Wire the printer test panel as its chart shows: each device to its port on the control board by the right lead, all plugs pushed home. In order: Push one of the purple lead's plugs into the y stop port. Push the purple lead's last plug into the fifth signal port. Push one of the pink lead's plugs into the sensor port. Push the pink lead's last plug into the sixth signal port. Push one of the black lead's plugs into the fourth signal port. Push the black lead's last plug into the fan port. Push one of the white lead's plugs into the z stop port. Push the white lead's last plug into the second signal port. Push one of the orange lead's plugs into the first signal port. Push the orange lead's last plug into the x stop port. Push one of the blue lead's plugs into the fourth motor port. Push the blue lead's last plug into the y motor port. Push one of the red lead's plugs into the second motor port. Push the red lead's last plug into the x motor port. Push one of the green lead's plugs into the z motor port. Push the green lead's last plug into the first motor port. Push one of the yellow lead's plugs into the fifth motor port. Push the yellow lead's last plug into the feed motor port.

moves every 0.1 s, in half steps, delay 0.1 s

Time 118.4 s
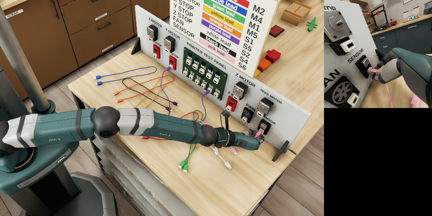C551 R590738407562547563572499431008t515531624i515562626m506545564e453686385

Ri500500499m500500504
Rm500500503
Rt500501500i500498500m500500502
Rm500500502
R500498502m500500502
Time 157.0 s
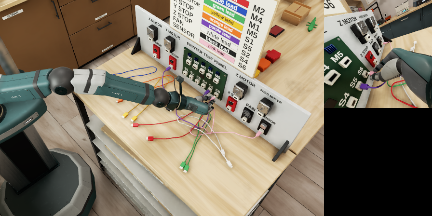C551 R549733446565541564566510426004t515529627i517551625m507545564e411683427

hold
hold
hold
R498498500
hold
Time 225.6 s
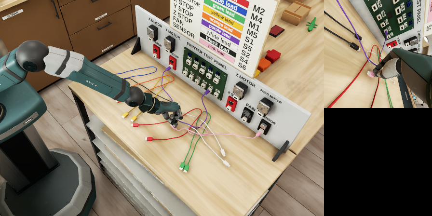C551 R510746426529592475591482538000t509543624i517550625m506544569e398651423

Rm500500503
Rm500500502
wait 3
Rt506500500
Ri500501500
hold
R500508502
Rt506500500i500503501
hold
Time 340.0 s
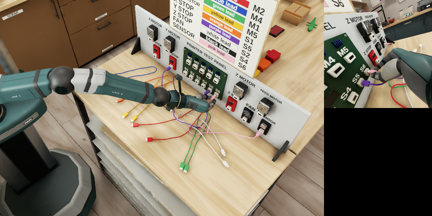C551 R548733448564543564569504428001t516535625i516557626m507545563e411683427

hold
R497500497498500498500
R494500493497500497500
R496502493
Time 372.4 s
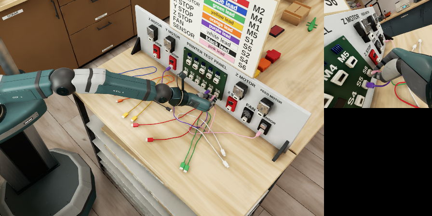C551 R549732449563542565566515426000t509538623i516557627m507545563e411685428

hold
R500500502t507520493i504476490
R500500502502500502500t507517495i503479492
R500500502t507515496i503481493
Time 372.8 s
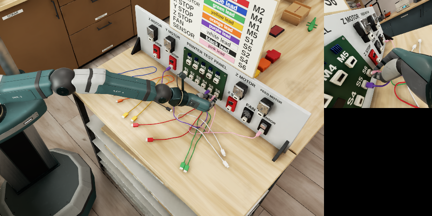C551 R549732449563542565566515426000t509537624i516557627m507545563e411685428

R500500502503502503500t507514496i501483493
Rt507512496i496485494
R500500502502502502500t508512496
Ri500485495
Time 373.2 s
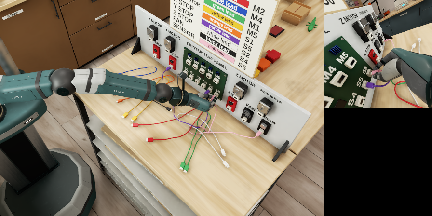C551 R549732449563542565565518426000t509537624i519556627m507545563e411685428

Rt507512497
R500500502500500500500i502485495
hold
Rt506512497i501486495
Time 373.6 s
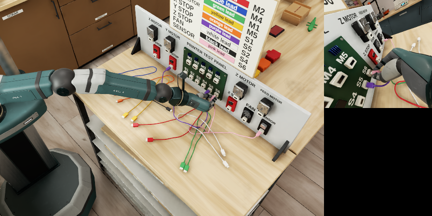C551 R549732449563542566565518426000t510536624i517556627m507545563e411686428

hold
R500500500
R492498493498500498500t506512497i502487496
R482498483495500495500
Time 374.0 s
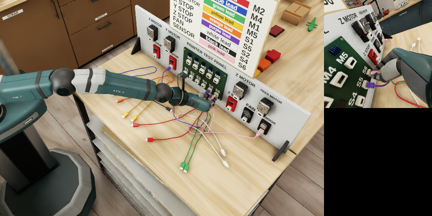C551 R549732449563542566565518426000t510535624i516556627m507545563e411685428

R467494470492500493500
R455494461493502495500
R439494456494502499500
R427500455493502504500
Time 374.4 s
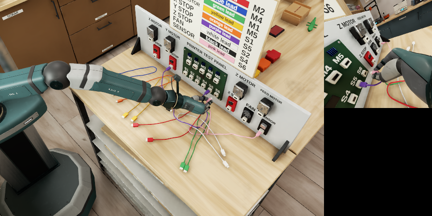C551 R543731443565542564565513425001t512535625i516556627m507545563e408673426

R418504452491502506500
R416508451492502508500
R416514451490502510500
R419522448488502513500
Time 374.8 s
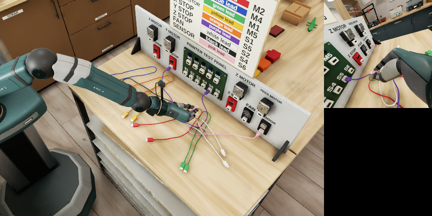C551 R527732433565547560563510423001t512535625i516556627m507545563e401656422

R430528450487500515500
R440532452486500513500
R458532466490500510500
R475532479493500508500
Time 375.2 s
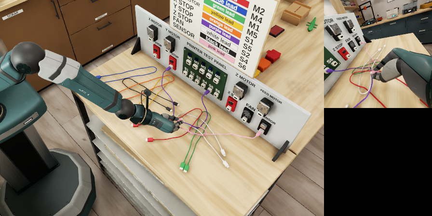C551 R512738422561558554562508422001t512535625i516556627m507545563e396648418

R490532492
R498532498498498500500
R500530502
R502526502498498498500
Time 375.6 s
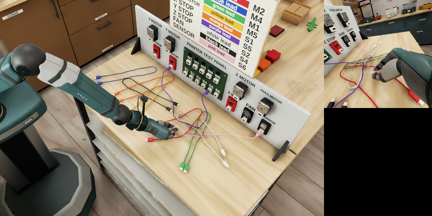C551 R509744419559561553562508422001t512535625i516556627m507545563e397650416

R500516500
R500506500
hold
hold
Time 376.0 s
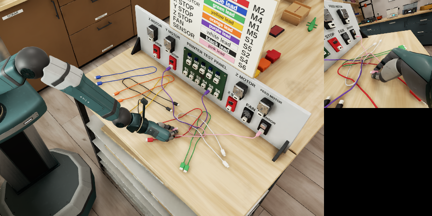C551 R509748419559561552562506422001t513535625i516556627m507545563e398652416

R502500500493496508500t502510497i502488496
R504498499487490517500i502489497m500500501
R504496501480484523500t501509498
R504496501476480524500t500509498m500500502
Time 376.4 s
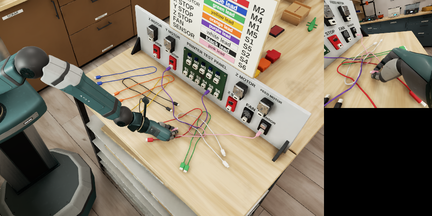C551 R509748419556565552564506423001t514535625i516556627m507545563e398651416

R504496501473476524500i501490497m500500502
R504496501472474522500i501491497m500500502
R504498501474472520500i501492498m500499502
R506498501473470518500t500510497
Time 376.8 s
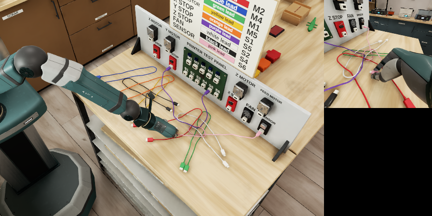C551 R509748419533583544575505435002t514533626i516555626m507545565e398651417

R504498501473468516500
R505498503474468514500
R505498503474468512500i501493498m500500501
R503500503473466510500
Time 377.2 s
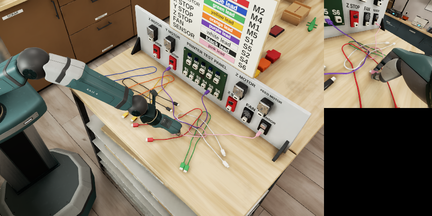C551 R510747419514594532588503452001t513533625i516555627m507544567e399653417

R503500503473464508500t501509498
R503500503475464506500
R503500505475464506500
R501500506474464504500
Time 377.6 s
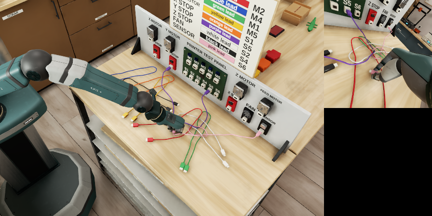C551 R510747419502599515597501476002t513533625i516555627m507544568e401656418

R501500504476464501500
R499500504475466499500
R499500504479470498500
R499500504483478498500
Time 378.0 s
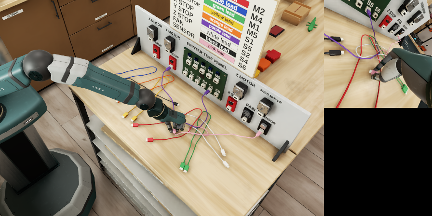C551 R510747420499600499600501498002t512533625i517554626m507544568e401657419

R500500502491488498500
hold
hold
R498500500499500496500t501508498i500496499
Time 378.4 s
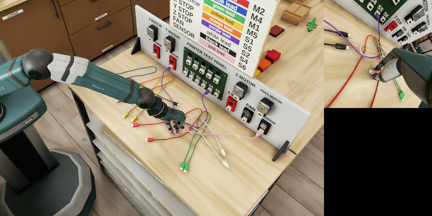C551 R510747420502599490599500512002t512533625i517554626m507544568e401656419

R498498498501500494500t500503500i500499500
R500496500501502494500t500499500i500501500
R502498500501502494500t500496500i500503500
R502500500t501495499i500505500
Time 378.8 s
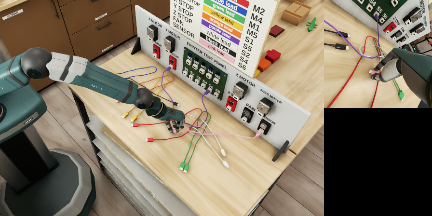C551 R510747420505599490599496512003t512532626i516555627m507544568e401655419

Rt502490499i498517499m500500503
R501498494t503492498i498519498m500500505
R502500489500502500500t502499499i498512499m500500505
R500500492t502504500i500501499
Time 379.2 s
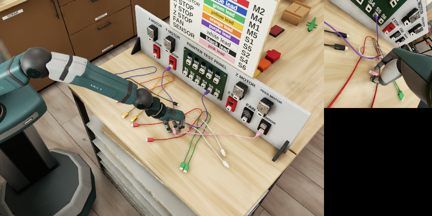C551 R510747420507599490599495511016t513523625i515566626m507543570e400655419

R499500496i500496500m500500502
hold
Ri500498500
Rt500501500
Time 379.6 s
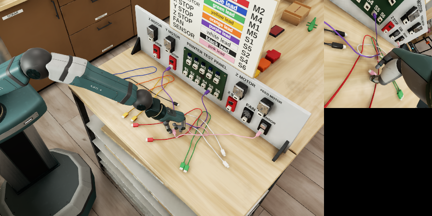C551 R510747418507599490599495511014t515527625i515567625m507543573e400655419

Ri500499500
hold
Rt500501500i500498500
R498502500t500505499i500495499m499500499
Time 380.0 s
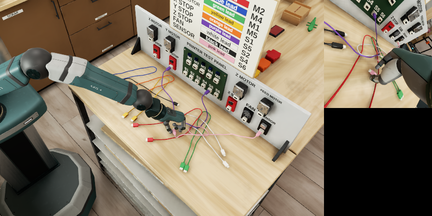C551 R510747418507599490599494511013t515527625i515566626m507543574e400655419

R496502499t500505500i500495500m499500501
R494500499t500505500i500495500
R494500499t500504500i500496500m500500501
R496500499t500505500i501495500
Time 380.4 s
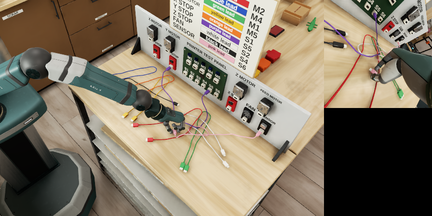C551 R510747418507599490599495511006t515532625i515562626m506543574e400654419

R496500499t500505500i501495500
Rt500501500i500499500
Rt500503498i500496498m500500499
Rt501504498i501494498m500500497
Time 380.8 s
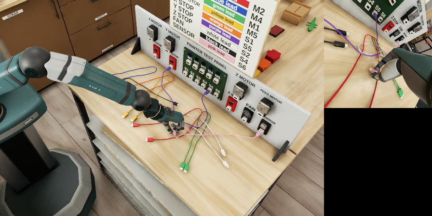C551 R509747418507599490599494511002t515535625i516559626m506543574e400654419

Rt501507498i501493498
R500500500i501494499m500500497
Rm500500497
Rm500500497
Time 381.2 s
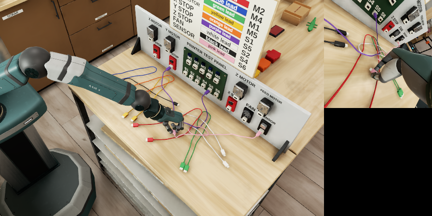C551 R509747418507599490599494511001t515535624i516558625m506543572e400654419

Ri501494498m500500497
R500502500500500502500
R502504500500498508500m500500497
R502504502499500515500
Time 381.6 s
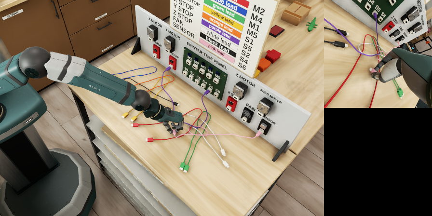C551 R509747418506599490599495511000t515535624i516558626m506544568e400654419

R500506502506508511500
R497504503515520503500
R493504506522530497500
R489504506526534496500
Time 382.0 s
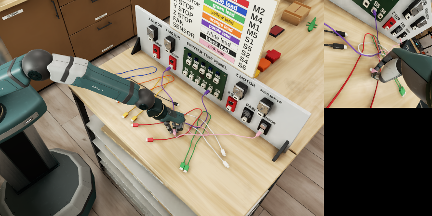C551 R509747419499600494600501505000t514536624i516558626m506544566e401656419

R488504509526536496500
R488506509527534494500
R488506509527534494500
R488506509527534492500
